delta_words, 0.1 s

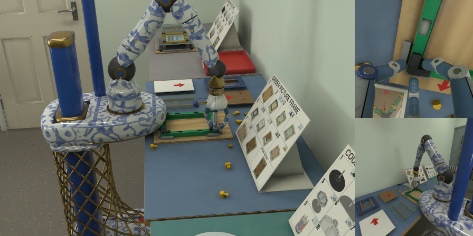R 127 856 1608, -1 100 -1, 20 1 98, 30, tips 0 -23 146, 21 12 147, -19 11 146. Base. Camera 901, -2 45 89, 100 4 0

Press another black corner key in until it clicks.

R right 1 up 13 near 1 tipaway 0 open 1t500500500i499500500m500500500 B500500500
